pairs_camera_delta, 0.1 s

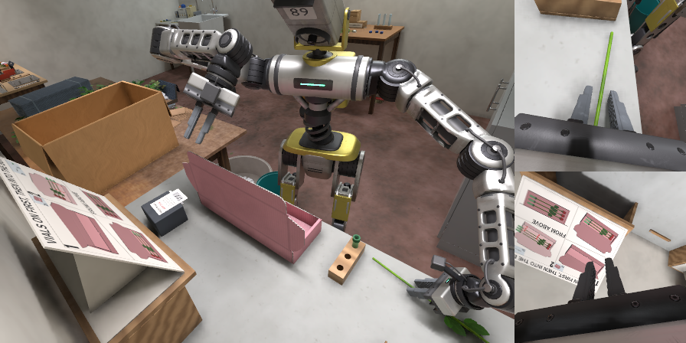R -139 -78 601, -44 90 7, 90 43 8, 17. L 413 301 705, -28 33 90, 80 -44 41, 26. Base. Camera 1535, -11 -78 -62

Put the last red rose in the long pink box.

R: position x=+0 y=+0 z=+0 grip=+1 | L: position x=-1 y=+1 z=+3 | base forward=+0 left=+0 turn_left=+0.0
